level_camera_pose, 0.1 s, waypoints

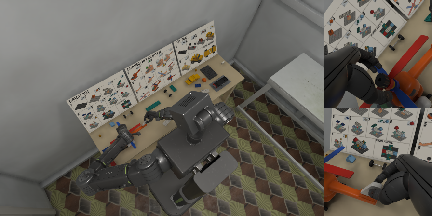R -81 1291 567, -51 77 -39, -61 0 79, 0, tips 13 30 104, 14 46 106, 6 38 52, -9 36 47, -18 35 43. L -207 1254 470, -2 100 0, 42 0 -91, 46, tips 13 -10 104, 20 -69 105, 5 -69 105, -8 -34 55, -18 -33 50. Base. Camera 1404, 2 89 46, 100 -2 0
R480823392449577461439500579000t500500500i500500500m500500500r500500500l500500500 L448814367498600500542500409046t500500500i500500500m500500500r500500500l500500500 B500500500

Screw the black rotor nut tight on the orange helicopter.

R480823392449576460438500579000t500512496i502489496l501499501 L448813368497600502561503421046t500501500m501500500r500501499 B500501500
